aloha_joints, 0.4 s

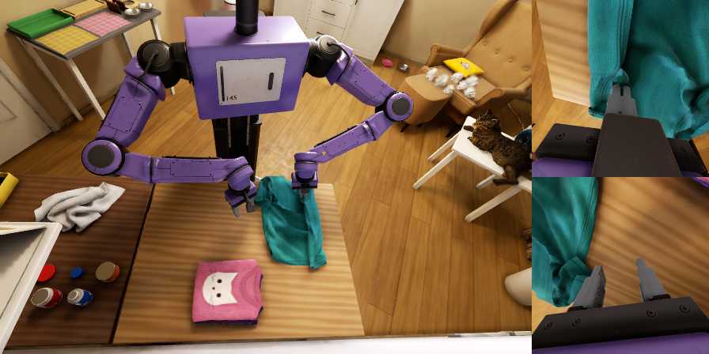R joints 60 40 88 121 -99 -94 -89, 367 -67 104, 11 8 -99, 37 -93 -3, 48. L joints 69 52 69 125 -101 -92 98, 326 191 56, 4 16 -99, -23 -96 -17, 2. Torso joints 808. Base. Camera 743 -157 883, -52 22 -82, 25 96 10
[1.199, 0.903, 1.199, 2.179, -1.757, -1.613, 1.707, 0.03, 1.050, 0.691, 1.530, 2.104, -1.720, -1.643, -1.558, 0.51, 0.808, 0.000, 0.000, 0.000]

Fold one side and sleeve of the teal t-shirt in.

[1.195, 0.641, 1.158, 2.082, -1.642, -1.885, 2.006, 0.01, 1.050, 0.692, 1.531, 2.104, -1.719, -1.643, -1.558, 0.51, 0.808, 0.000, 0.000, 0.000]
